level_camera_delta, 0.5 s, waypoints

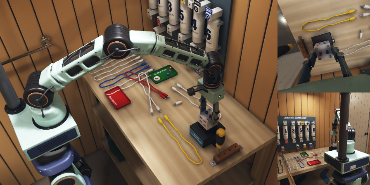R 197 1050 900, 0 100 0, -51 0 86, 57. Base. Camera 2037, -6 70 71, 100 9 0

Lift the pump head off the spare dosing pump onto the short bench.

R500488499502500496490 B500500500
